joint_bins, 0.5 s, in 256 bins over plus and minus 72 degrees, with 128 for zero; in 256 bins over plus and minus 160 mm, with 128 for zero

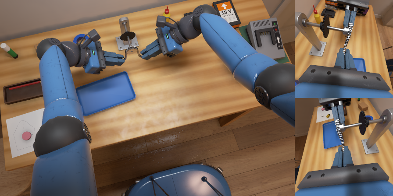R joints -7 42 27 54 -72 78, 630 28 104, 0 78 -63, 100 0 0, 6. L joints 8 42 27 51 -83 69, 631 121 107, 0 -78 -63, -100 0 0, 6. Torso joints 772. Camera 258 114 851, 28 -7 -96, -25 -97 -1

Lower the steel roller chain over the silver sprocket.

128 130 123 129 130 126 1 128 130 123 129 129 126 0 128
